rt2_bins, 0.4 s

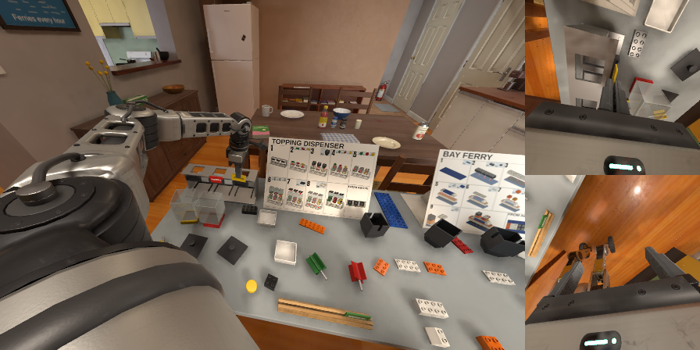R 270 -260 260, 0 0 -100, 0 -100 0, 110. L 425 520 155, -6 8 -99, -81 -59 1, 2. Base. Head 45 38. Camera 101 61 581, 56 56 -61, 71 -71 0

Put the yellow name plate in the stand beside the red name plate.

0 128 128 128 128 128 128 0 132 125 125 123 124 128 255 128 128 128 128 128
